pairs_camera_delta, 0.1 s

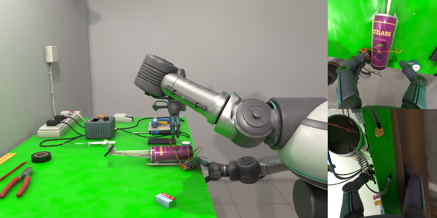R 83 196 921, -94 11 33, 15 98 10, 35, tips 0 -22 96, 8 23 97, -8 25 97. L 31 73 955, 0 98 20, -14 -20 97, 57, tips 0 35 96, 8 -34 97, -8 -34 97. Camera 370, -1 -98 -20

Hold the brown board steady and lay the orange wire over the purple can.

R: position x=+0 y=+0 z=+0 rotation rx=+0.0 ry=+0.1 rz=+0.0 grip=-15 thumb thumb_x=+0 thumb_y=+15 thumb_z=-5 index index_x=+0 index_y=-14 index_z=-3 middle middle_x=+0 middle_y=-7 middle_z=-1 | L: position x=+0 y=+0 z=+0 grip=+1 thumb thumb_x=+0 thumb_y=+0 thumb_z=+0 index index_x=+0 index_y=+0 index_z=+0 middle middle_x=+0 middle_y=+0 middle_z=+0
